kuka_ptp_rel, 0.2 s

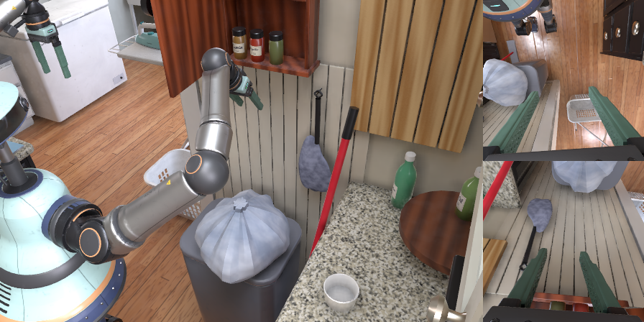R joints 144 48 -117 80 -76 78 -153, 555 -326 1295, 60 0 -80, -2 100 -2, 52. L joints 163 20 -141 60 -28 115 -158, 382 232 1376, 0 0 -100, 0 100 0, 80. Torso joints 375. Camera -316 -841 1876, 67 43 -61, 49 -87 -7

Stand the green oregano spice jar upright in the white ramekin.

R: PTP_REL {A1 -0.85, A2 0.57, A3 0.86, A4 -0.49, A5 -4.61, A6 -6.80, A7 0.32}
L: PTP_REL {A1 -0.01, A2 0.05, A3 -0.02, A4 0.01, A5 -0.03, A6 -0.01, A7 -0.03}
